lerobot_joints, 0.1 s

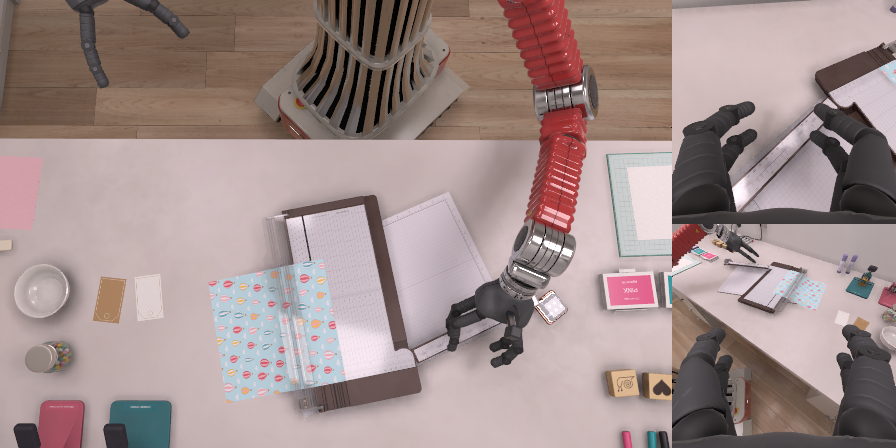R joints 47 22 -19 110 80 -89 61, 523 -44 253, 14 83 -54, 99 -15 3, 126, tips 18 -74 147, 18 74 147, -18 74 147, -18 -74 147. L joints -6 39 40 103 -138 68 -84, 451 675 61, 66 25 -70, 44 -90 9, 65, tips 18 41 146, 18 -41 147, -18 -41 147, -18 41 147. Torso joints 357. Camera 599 467 1035, -13 -12 -98, -71 71 0
{"right_j1.pos": 47.5, "right_j2.pos": 21.8, "right_j3.pos": -18.6, "right_j4.pos": 110.2, "right_j5.pos": 80.3, "right_j6.pos": -89.3, "right_j7.pos": 60.7, "right_grip.pos": 100, "right_thumb_x.pos": 18.4, "right_thumb_y.pos": -73.8, "right_thumb_z.pos": 146.7, "right_index_x.pos": 18.4, "right_index_y.pos": 73.6, "right_index_z.pos": 146.7, "right_middle_x.pos": -18.4, "right_middle_y.pos": 73.6, "right_middle_z.pos": 146.7, "right_ring_x.pos": -18.4, "right_ring_y.pos": -73.6, "right_ring_z.pos": 146.7, "left_j1.pos": -6.3, "left_j2.pos": 38.9, "left_j3.pos": 39.8, "left_j4.pos": 102.9, "left_j5.pos": -137.7, "left_j6.pos": 67.7, "left_j7.pos": -83.8, "left_grip.pos": 52, "left_thumb_x.pos": 18.4, "left_thumb_y.pos": 40.9, "left_thumb_z.pos": 146.3, "left_index_x.pos": 18.4, "left_index_y.pos": -40.6, "left_index_z.pos": 146.8, "left_middle_x.pos": -18.4, "left_middle_y.pos": -41.0, "left_middle_z.pos": 146.7, "left_ring_x.pos": -18.4, "left_ring_y.pos": 40.6, "left_ring_z.pos": 146.8, "t1.pos": 356.6}

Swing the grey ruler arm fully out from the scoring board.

{"right_j1.pos": 47.4, "right_j2.pos": 21.8, "right_j3.pos": -18.6, "right_j4.pos": 110.2, "right_j5.pos": 80.3, "right_j6.pos": -89.2, "right_j7.pos": 60.6, "right_grip.pos": 100, "right_thumb_x.pos": 18.4, "right_thumb_y.pos": -73.8, "right_thumb_z.pos": 146.7, "right_index_x.pos": 18.4, "right_index_y.pos": 73.6, "right_index_z.pos": 146.7, "right_middle_x.pos": -18.4, "right_middle_y.pos": 73.6, "right_middle_z.pos": 146.7, "right_ring_x.pos": -18.4, "right_ring_y.pos": -73.6, "right_ring_z.pos": 146.7, "left_j1.pos": -8.8, "left_j2.pos": 39.8, "left_j3.pos": 43.8, "left_j4.pos": 104.9, "left_j5.pos": -140.5, "left_j6.pos": 73.6, "left_j7.pos": -78.9, "left_grip.pos": 52, "left_thumb_x.pos": 18.4, "left_thumb_y.pos": 40.7, "left_thumb_z.pos": 146.3, "left_index_x.pos": 18.4, "left_index_y.pos": -40.9, "left_index_z.pos": 146.8, "left_middle_x.pos": -18.4, "left_middle_y.pos": -41.7, "left_middle_z.pos": 146.4, "left_ring_x.pos": -18.4, "left_ring_y.pos": 40.9, "left_ring_z.pos": 146.8, "t1.pos": 356.8}
